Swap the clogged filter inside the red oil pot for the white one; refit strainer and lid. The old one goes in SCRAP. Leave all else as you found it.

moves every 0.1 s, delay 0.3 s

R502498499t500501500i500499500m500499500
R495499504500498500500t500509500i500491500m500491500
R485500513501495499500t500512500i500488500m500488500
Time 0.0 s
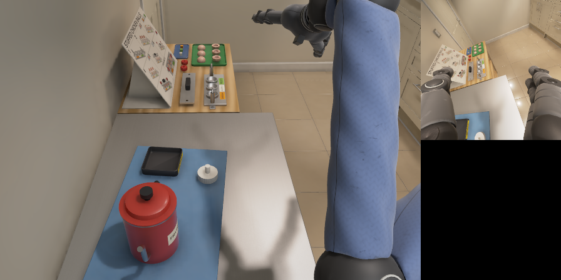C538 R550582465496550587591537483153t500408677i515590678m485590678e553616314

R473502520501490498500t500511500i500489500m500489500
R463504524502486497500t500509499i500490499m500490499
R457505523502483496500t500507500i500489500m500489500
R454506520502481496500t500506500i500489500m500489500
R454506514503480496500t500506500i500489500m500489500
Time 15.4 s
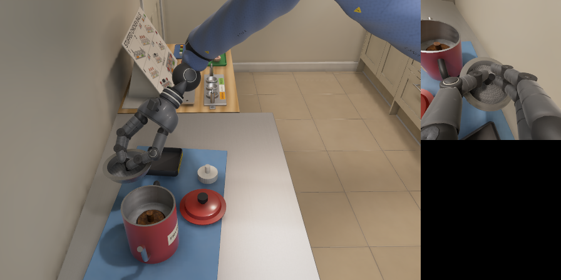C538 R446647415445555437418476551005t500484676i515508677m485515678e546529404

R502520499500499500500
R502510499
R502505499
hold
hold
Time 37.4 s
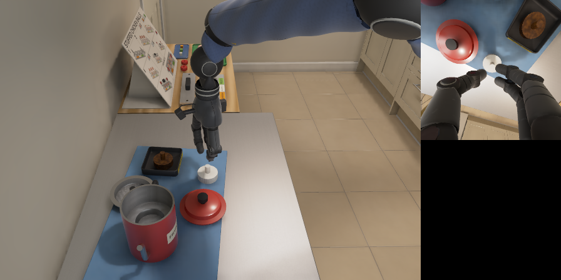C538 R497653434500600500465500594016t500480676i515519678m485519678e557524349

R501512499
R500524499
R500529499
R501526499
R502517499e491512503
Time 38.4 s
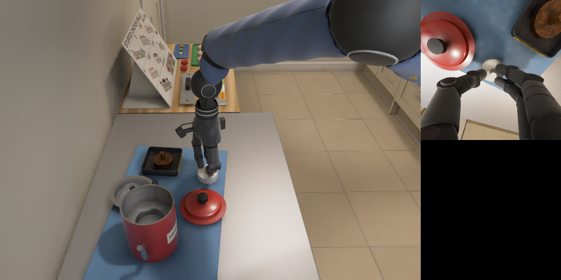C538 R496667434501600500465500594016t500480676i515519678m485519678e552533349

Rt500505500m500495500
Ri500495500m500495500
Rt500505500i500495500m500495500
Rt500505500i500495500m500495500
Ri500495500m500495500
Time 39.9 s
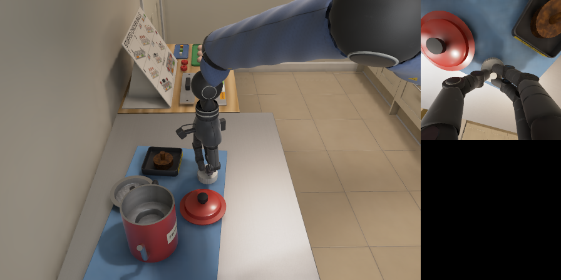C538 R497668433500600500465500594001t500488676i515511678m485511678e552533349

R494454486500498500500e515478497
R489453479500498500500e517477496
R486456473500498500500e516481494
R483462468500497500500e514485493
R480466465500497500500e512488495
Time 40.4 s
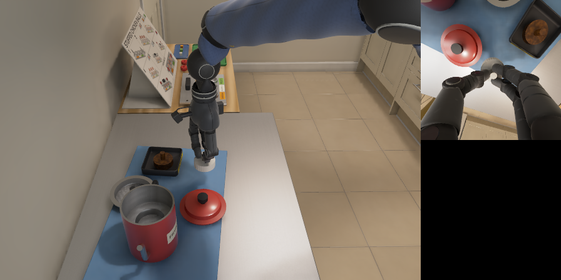C538 R495653430500600500463500593001t500488676i515511678m485511678e557525347

R479469462500497500500e510490496
R479470461499497500500
R479473460499497500500
R478475458500497500500
R477478457500497500500
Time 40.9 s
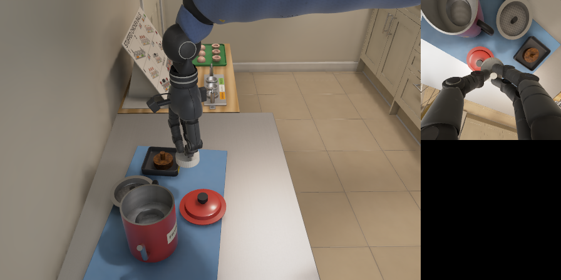C538 R484631411500600501458500591001t500488676i515511678m485511678e567515341

R477482457499497500500e499498505
R477489457499498500500e496501506
R478497460499498501500e493506503
R485509470499498501500
R492517482
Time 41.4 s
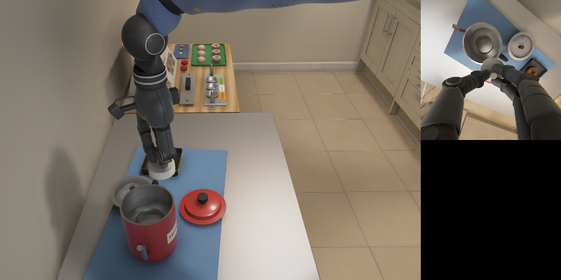C538 R472621390501600501453500588001t500488676i515511678m485511678e571512339

R498516493
R500509499
R502504500
R502502499
R502500499
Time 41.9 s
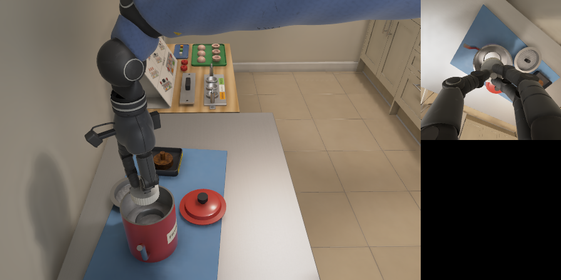C538 R464626377501600500451500587001t500488676i515511678m485511678e568517337

hold
hold
R502509500
R502521500
R501531500e487519498
R500534499e487520497
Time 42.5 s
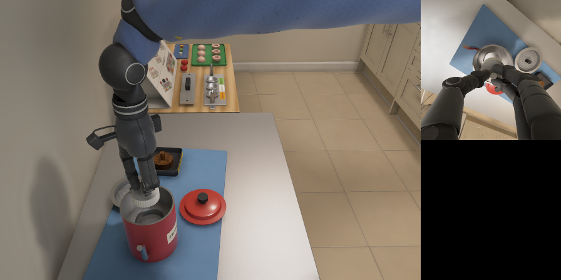C538 R464628377500600500451500587001t500488676i515511678m485511678e568517336

R502530500e488519497
R502522499e491516497
R502515499e492513499
R502512499e493511501
R502508500
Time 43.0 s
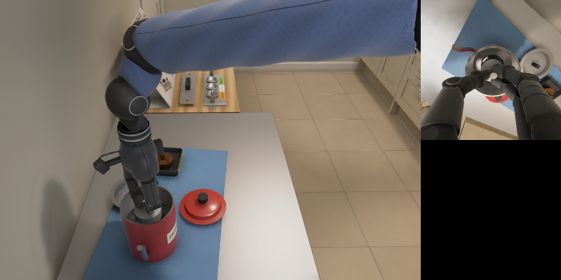C538 R464643377500600500451501587001t500488676i515511678m485511678e563525334

R501505500t500503499
R501501499t500501499i500499500m500499499
R501500499500499501500t500497500i500503500m500503500
R500498499497499507500t500494500i500505500m500505500
R500497499493500512500i500506500m500506500
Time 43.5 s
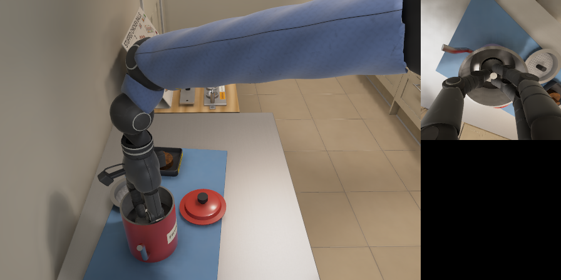C538 R464651377500600500451500587001t500488676i515511678m485511678e562529332

R501495499495500509500t500494500m500505500
R502495499498500504500t500495501
R501496498t500496501m500501500
Ri500499500
Rt500497501i500499500m500499500
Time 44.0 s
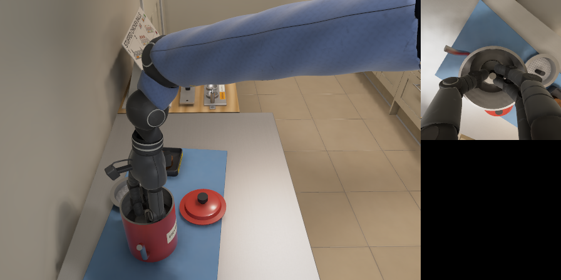C538 R464651377490599493451501587010t500484676i515516678m485516678e564527330

hold
Rt500497501
R502491498
R502480498t500496501i500501500m500501500
R501468500500500501500t500494500i500505500m500505500e506486506
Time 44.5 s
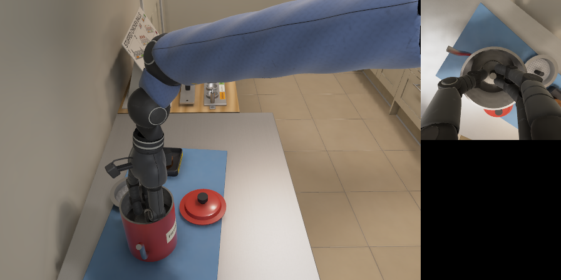C538 R463650377488599492451501587013t500482676i515517678m485518678e565527331

R501461502500499502500t500497499e507481510
R497461511497496506500
R493468522495492510500i500502500
R489477531493490512500
R487484533493490513500e487491540
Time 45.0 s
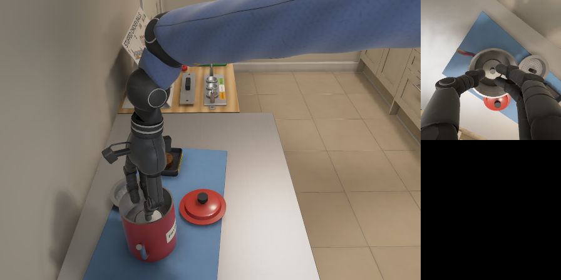C538 R463638377487599492450500587022t500476677i515520678m485520678e569520332

R487489534493490513500
R489492533492490513500
R489498532492489513500
R489504532493489514500e479505553
R489511530493490514500e478510555
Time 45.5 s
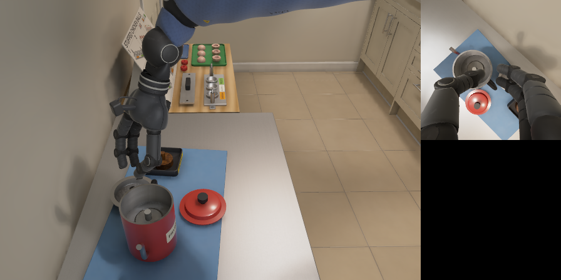C538 R457627390471593479437498578023t500476676i515522678m485522678e566512348

R491517526492490513500e477516556
R493525522492490513500e475523556
R495530518492490514500e475528555
R497534513493490514500e475534554
R498537509493490513500e476539553
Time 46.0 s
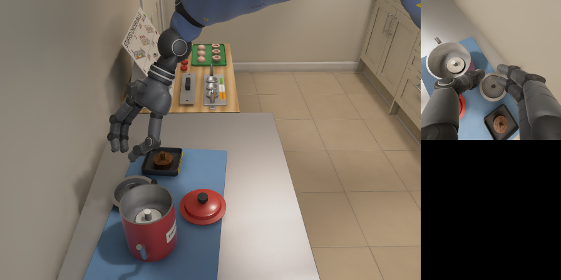C538 R449631409455578457423490563023t500476676i515522678m485522678e556515374

R500536505493491511500e481537553
R501530503494493509500e488529553
R502520501496496506500e493521540
R502511499498498503500e495516522
R502506497
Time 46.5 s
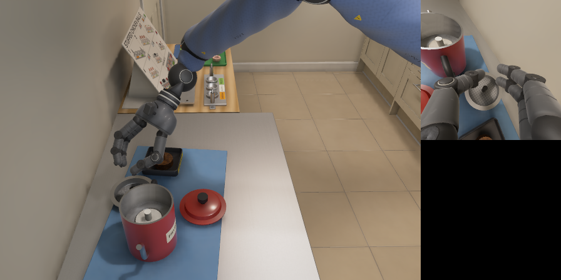C538 R446648415449562440416480551023t500476676i515522678m485522678e545530401

R501503498
R501501499
hold
hold
hold
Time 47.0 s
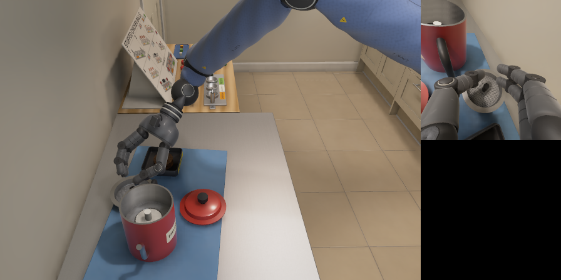C538 R446657415448555434415476547023t500476676i515522678m485522678e544535411

hold
hold
R501510500
R500521500
R500525500
R501522500t500503500i500496500m500496500
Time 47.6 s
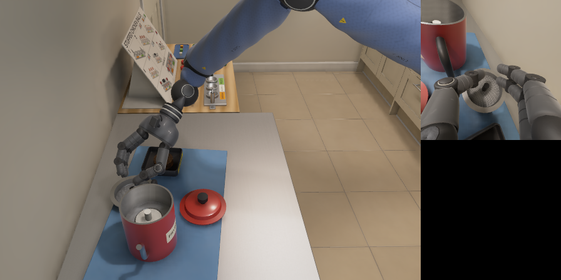C538 R446657415448555434415476547023t500476676i515522678m485522678e544536411

R502514500t500504500m500495500e494516508
R503507499i500496500m500495500
R502501499t500504500i500495500m500495500
Rt500504500m500495500
Rt500504500i500495500m500495500
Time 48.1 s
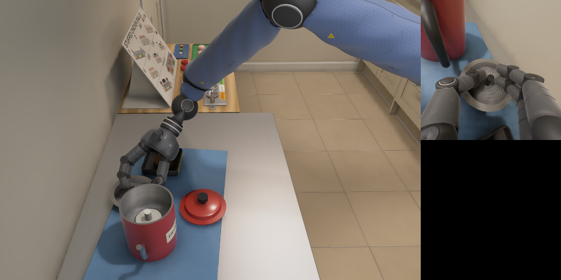C538 R446670416448555434415476547017t500479676i515519678m485519678e540544413

Rt500504500i500495500m500495500
Rt500499500i500495500m500500499
Ri500495500m500500499
Ri500495500
Rt500503499i500500499m500497499
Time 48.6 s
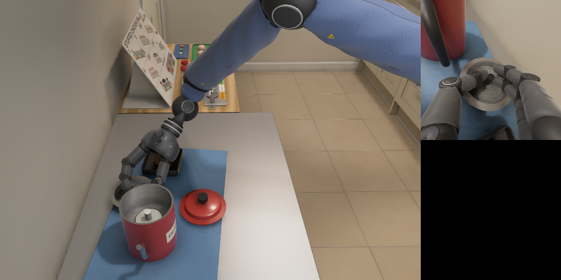C538 R446670415448555434415476547009t500483677i515513678m485515679e540545413

Rt500506499i500499499m500494499
hold
R502496499
R502486499
R501474499500501501500t500504498m500494498
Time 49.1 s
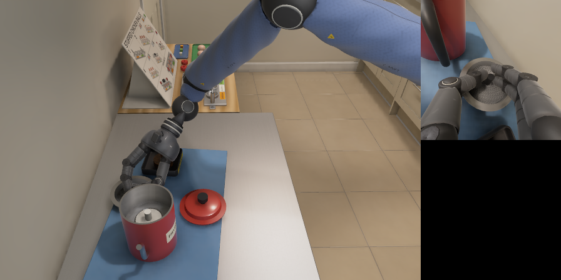C538 R446670415448555434415476547007t500483676i515509677m485515678e540545413

R501460499500503501500e510477495
R502451498500504500500e515468492
R503447497500505500500e517466489
R503447497500505500500e518467487
R502447495500505500500e519467485
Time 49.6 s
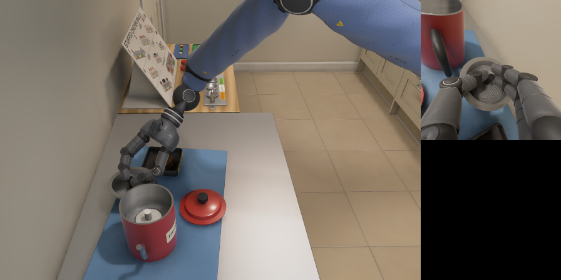C538 R446658416445554436417475550005t500484676i515508677m485515679e543537411

R503448494501505500500e520468483
R505451491500505500500e520470482
R507457487500505500500e519474480
R510473482500504500500
R513489475500503500500
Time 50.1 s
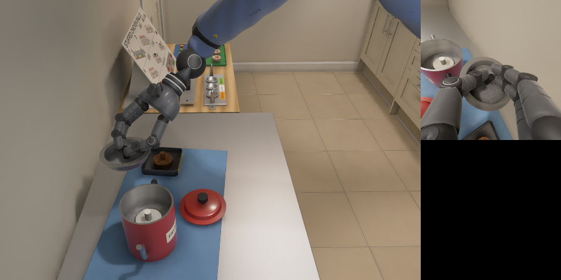C538 R447630413439554442422475558005t500484676i515508677m485515679e555516401

R516500466500504500500
R519506460500504500500e508494465
R518510466500503500500e504498473
R513511478500502500500e499503483
R507511489500501500500e495506493
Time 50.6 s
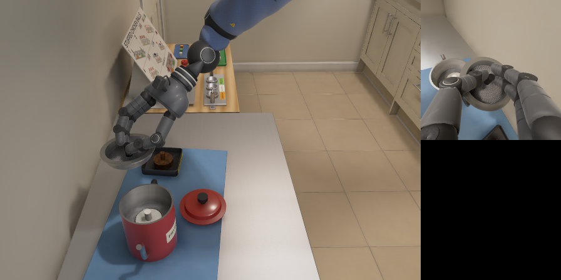C538 R453622400435554447427476564005t500484676i515508677m485515679e564504386

R503509497
R501504500
R502501499
R502499499
hold
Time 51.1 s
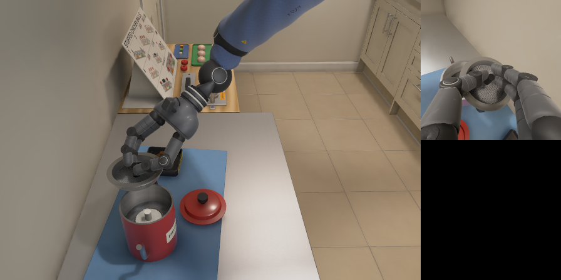C538 R457628392433554449429475566005t500484676i515508677m485515679e565504377

hold
R507499489502500500500
R513500477503500501500e502506465
R517502467504500502500e502512448
R517507467505500502500e502512452
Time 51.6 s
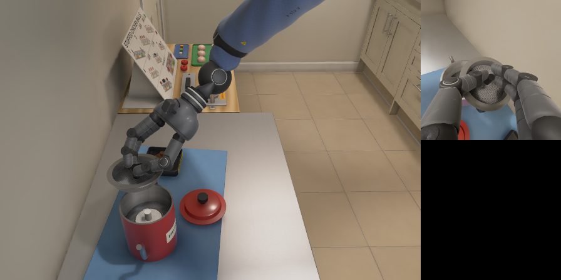C538 R458628392433554449429475566005t500484676i515508677m485515679e565504377

R511513478503500502500e497512473
R505519492502500501500e490514494
R502520500t500502499m500493497
R501514501
R502508499
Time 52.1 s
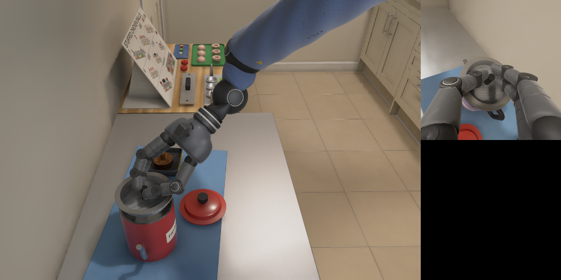C538 R464634378432556453430469564005t500484676i515508677m485515679e568507356

R502504498
hold
hold
hold
R502499499m500496499
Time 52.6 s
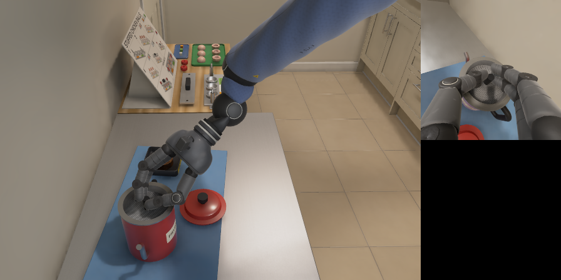C538 R464640378432556453430468564006t500483676i515508677m485514678e564512356

R502499499t500501500m500499500
R501498499t500499500i500501500m500501500
R501495499
R501485499t500498500i500502500m500502500
R503474501499501500500t500497500i500504500m500503500
R513470508499503500500t500492500i500512501m500508500e514483503
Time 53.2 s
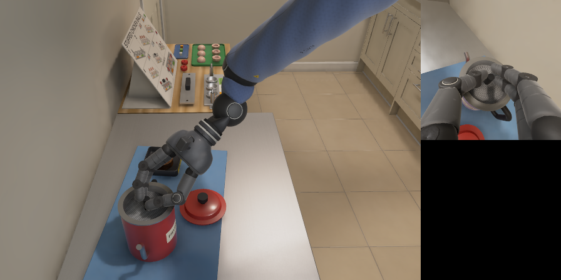C538 R464640378432556453430469564007t500482676i515508677m485515679e564512356

R523475517499505500500t500488500i500518501m500513500e514481507
R533489526498507500500t500491500e508486513
R539504532498508499500e501493519
R540515533498509499500e494498524
R539520530498509499500i500502500e490502527
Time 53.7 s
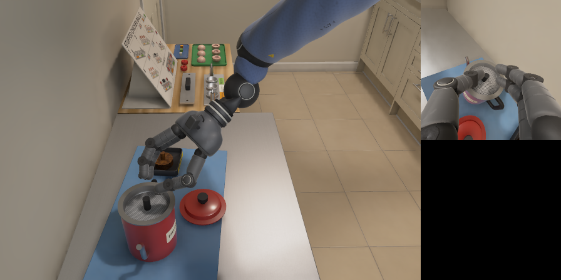C538 R471629383429555456434470568028t500473677i515521678m485524678e571504356

R535528527498508499500
R530535522498508499500
R520536514498507499500
R511531507499505499500
R505521502e484518513
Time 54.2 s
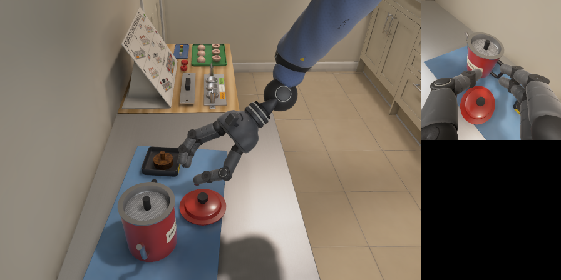C538 R490640400424555466445474580036t500470677i515528678m485529679e569502368

R503512499500501500500e490511510
R502505500e493509505
R502502499e495507502
R501500499e496505501
Re496505501
